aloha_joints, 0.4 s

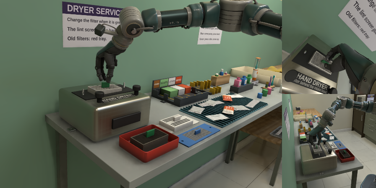R joints 110 52 -119 77 -110 62 -113, 673 -380 166, -1 -1 -100, 82 -57 0, 16, tips 15 31 125, 23 62 126, 7 61 125, -10 41 65, -22 39 59. Torso joints 706. Base. Camera 404 398 372, 17 -94 -30, -98 -20 8
[1.916, 0.902, -2.077, 1.341, -1.913, 1.088, -1.970, 0.16, 0.015, 0.031, 0.125, 0.023, 0.062, 0.126, 0.007, 0.061, 0.125, -0.010, 0.041, 0.065, -0.022, 0.039, 0.059, 0.706, 0.000, 0.000, 0.000]

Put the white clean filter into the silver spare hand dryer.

[1.914, 0.901, -2.076, 1.337, -1.909, 1.088, -1.975, 0.05, 0.015, 0.038, 0.125, 0.023, 0.056, 0.126, 0.007, 0.056, 0.125, -0.010, 0.040, 0.066, -0.022, 0.040, 0.059, 0.706, 0.000, 0.000, 0.000]
